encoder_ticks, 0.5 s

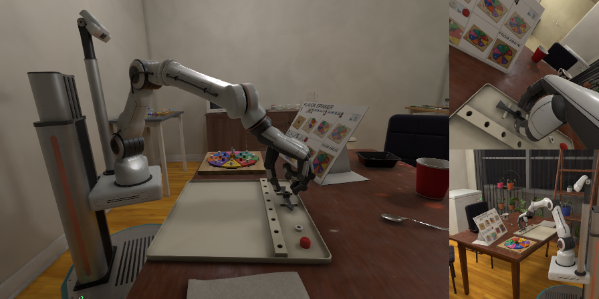R joints 54 31 77 15 50 -62, 553 -528 51, -1 1 -100, 93 -36 -1, 30, tips 22 41 176, 34 92 178, 9 93 178, -14 57 93, -30 55 85. Torso joints 286. Base. Camera 214 -1045 336, 27 93 -26, 96 -29 -4
2664,2404,2929,2223,2621,1339,30,22,41,176,34,92,178,9,93,178,-14,57,93,-30,55,85,286,0,0,2048

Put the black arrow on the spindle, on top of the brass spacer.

2660,2405,2956,2249,2583,1335,31,21,40,176,34,91,178,9,93,178,-14,58,94,-30,56,84,286,0,0,2048
